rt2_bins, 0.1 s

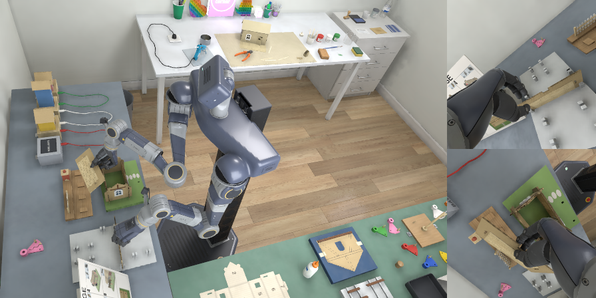R 461 -230 909, 81 6 -58, -57 -11 -81, 0, tips 16 38 124, 24 53 125, 6 51 125, -10 42 58, -22 41 52. L 448 140 894, 6 0 -100, -99 13 -6, 18, tips 15 -30 125, 23 -63 125, 6 -63 126, -9 -40 65, -22 -39 60. Base. Camera 587 752 2147, -43 -52 -74, -86 47 17

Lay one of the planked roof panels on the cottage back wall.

0 124 131 128 130 131 120 255 127 129 127 128 128 128 128 128 128 128 128 128 128 128 128 131 120 125 128 131 127 205 128 128 128 128 128 128 128 128 128 128 128 128 128 128 128 128 128 128
